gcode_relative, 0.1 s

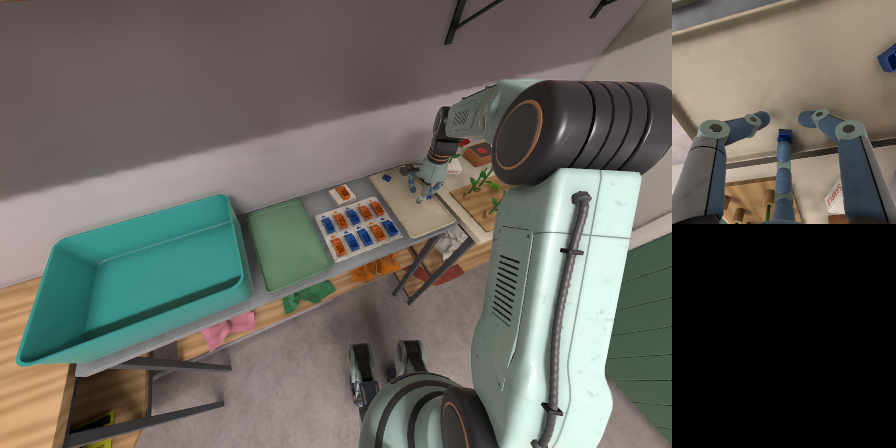R 536 -106 29, 0 0 -100, 92 -38 0, 38, tips 0 -27 146, 24 14 147, -23 13 146. Camera 50 206 592, 56 -3 -83, -6 -100 0

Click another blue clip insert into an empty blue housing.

G91 G1 X0.8 Y6.1 Z0.0 A0.0 B0.0 C0.0 S38.5
